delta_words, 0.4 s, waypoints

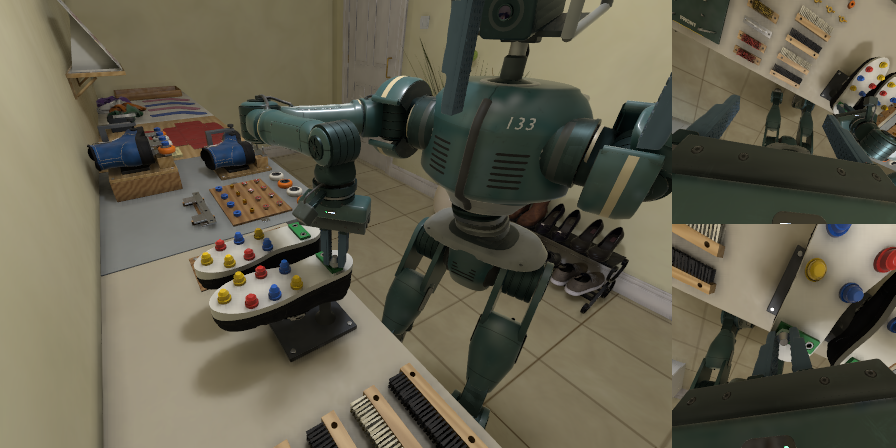R 0 354 466, 1 100 0, -96 1 28, 16. L 137 46 225, 0 100 0, -74 0 68, 110. Base. Camera 527, 0 52 86, 100 -1 0

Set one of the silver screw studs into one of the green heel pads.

R down 2 near 1 cw 50 close 16 L left 1 down 1 B500500500
